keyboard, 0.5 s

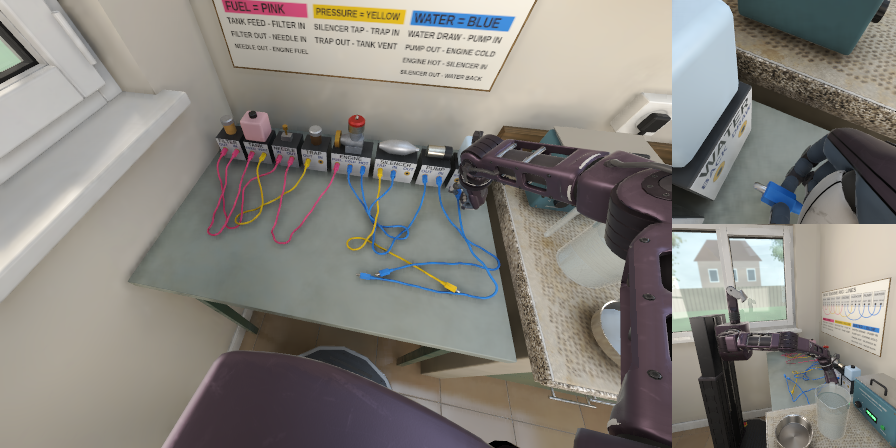R 322 502 428, -29 85 43, 87 42 -27, 1, tips 15 30 89, 15 50 92, 6 38 52, -9 37 47, -18 36 42. Base. Head 23 56. Camera 532, 0 83 56, 100 0 0

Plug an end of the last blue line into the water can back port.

> d5 r3 w28 i2 q5 j6 x1 thumb 0 2 -1 index 0 -2 -2
